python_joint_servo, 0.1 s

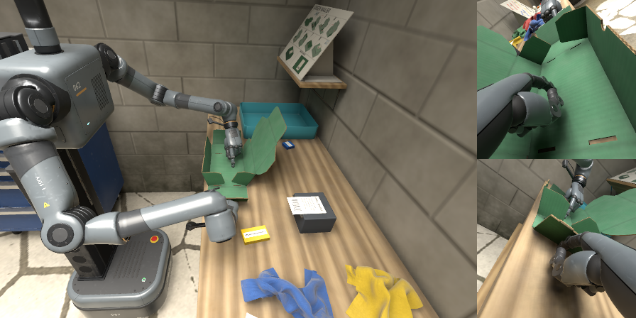R joints 16 33 -10 88 82 -77 -68, 548 -209 -2, 5 23 -97, 21 95 24, 0, tips 35 78 94, 29 110 121, 6 40 65, -13 38 59. L joints 28 39 -30 89 76 -66 -46, 580 152 8, 0 -6 -100, -30 95 -6, 0, tips 36 -77 94, 30 -110 120, 6 -40 65, -13 -38 59. Torso joints 681. Base. Camera 532 -743 662, 7 80 -59, 100 -6 5
right.servo_j([0.286, 0.577, -0.170, 1.537, 1.429, -1.347, -1.178])
right.gripper.move(0.000)
right.move_thumb(0.035, 0.078, 0.094)
right.move_index(0.029, 0.110, 0.121)
right.move_middle(0.006, 0.040, 0.065)
right.move_ring(-0.013, 0.038, 0.059)
left.servo_j([0.489, 0.675, -0.524, 1.557, 1.324, -1.153, -0.810])
left.gripper.move(0.000)
left.move_thumb(0.036, -0.077, 0.094)
left.move_index(0.030, -0.110, 0.120)
left.move_middle(0.006, -0.040, 0.065)
left.move_ring(-0.013, -0.038, 0.059)
torso.move(0.681)
base.move(0.000, 0.000, 0.000)

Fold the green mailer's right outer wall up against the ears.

right.servo_j([0.279, 0.534, -0.152, 1.498, 1.475, -1.324, -1.238])
right.move_index(0.030, 0.110, 0.121)
left.servo_j([0.500, 0.671, -0.555, 1.539, 1.290, -1.161, -0.797])
left.move_index(0.029, -0.096, 0.125)
